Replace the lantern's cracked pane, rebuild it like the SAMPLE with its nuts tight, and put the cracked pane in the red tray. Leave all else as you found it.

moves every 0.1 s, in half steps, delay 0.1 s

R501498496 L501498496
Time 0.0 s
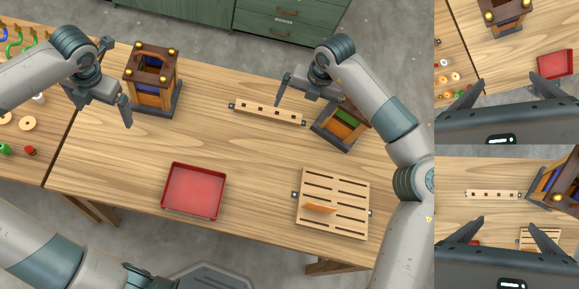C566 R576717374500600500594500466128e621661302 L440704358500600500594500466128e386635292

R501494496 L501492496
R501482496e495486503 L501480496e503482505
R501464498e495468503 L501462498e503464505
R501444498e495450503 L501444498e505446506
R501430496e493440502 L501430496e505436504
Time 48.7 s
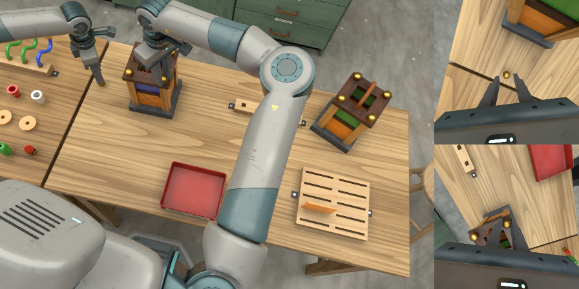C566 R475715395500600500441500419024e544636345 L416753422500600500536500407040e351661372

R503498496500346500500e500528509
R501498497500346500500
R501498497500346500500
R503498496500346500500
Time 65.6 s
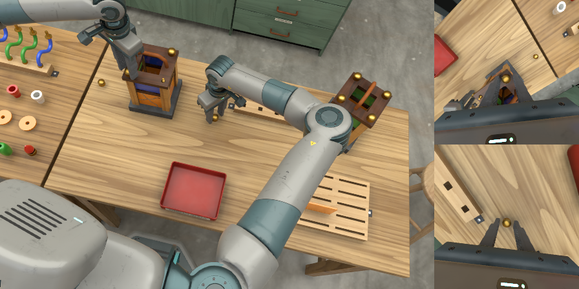C566 R517760391500600500422500437040e575666333 L450715400500600500423500564024e368646376

R499454498e498472501 L499502498500372500500
R499474498 L499502498500354500500
L499502498500346500500e505484497
R499494498 L499502498500346500500
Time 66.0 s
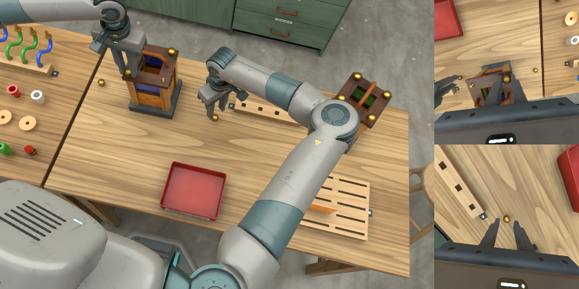C566 R517753391500600500422500437040e575662333 L450715400500600500400500505024e368644376

L499502498500344500500e505482497
L499502498500344500500
L499502498500344500500e507480496
L499502498500344500500
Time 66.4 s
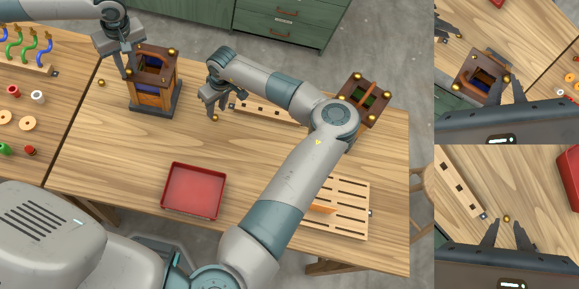C566 R517753391500600500422500437040e575662333 L450715400500600500429500429024e368640375

L499502498500344500500e509476495
L499502498500344500500
L499502498500344500500
L499502498501344502500e512478496
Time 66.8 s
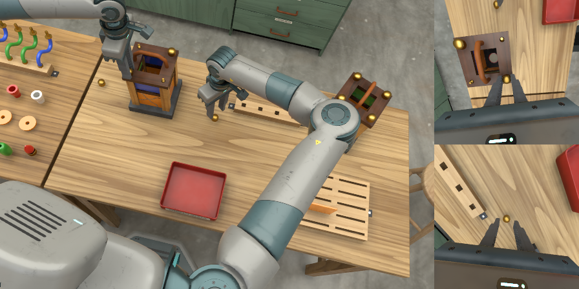C566 R517753391500600500422500437040e575662333 L450715400500600500495500400024e369637374

L499502498501344502500
L499502498500344500500e515470495
L499502498500344500500
L499502498500344500500
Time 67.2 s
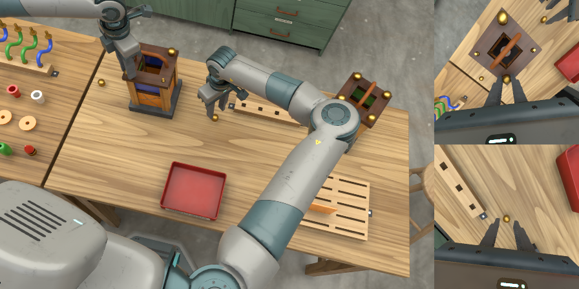C566 R517753391500600500422500437040e575662333 L450715400500600500578500437024e370632373

L499502498500344500500e516470492
L499502498500344500500
L499502498500344500500
L499502498500344500500e520466490
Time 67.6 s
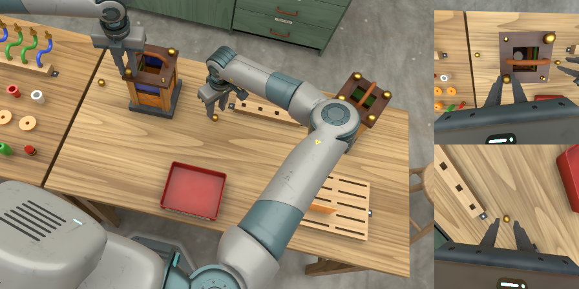C566 R517753391500600500422500437040e575662333 L450715400500600500599500515024e372627371

L499502498500344500500
L497502499500350500500
L497502499500390500500
L497502499500434500500
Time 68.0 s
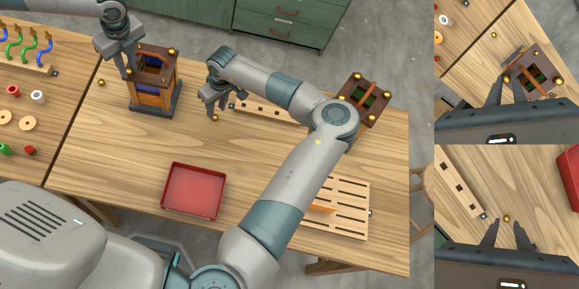C566 R517753391500600500422500437040e575662333 L450715400500600500564500577024e374622370

hold
hold
hold
hold
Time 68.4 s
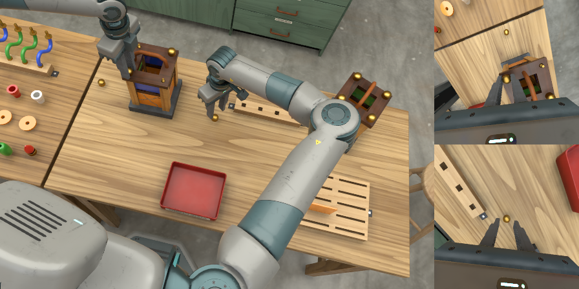C566 R517753391500600500422500437040e575662333 L450715400500600500540500592024e374621369

hold
hold
R497498499
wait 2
R497498499 L498502496500546500510e503512505
L498502496500594500500
